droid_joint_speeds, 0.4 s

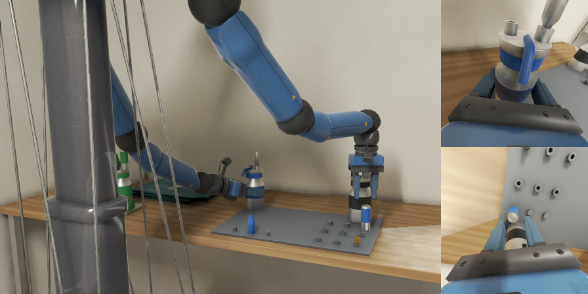R joints 21 37 52 0 -89 -48, 604 -419 959, 0 0 -100, -45 89 0, 40. L joints -17 19 42 137 -19 38, 657 -15 916, 83 -49 -26, -51 -86 -1, 71. Torso joints 830. Base. Camera -775 -730 1338, 85 51 -16, 51 -86 -3

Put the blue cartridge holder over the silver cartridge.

[0.01, 0.02, -0.09, 0.00, 0.07, -0.05, 0.57, 0.00, 0.00, 0.00, 0.01, 0.00, -0.01, 0.36, 0.000, 0.000, 0.000, 0.000]
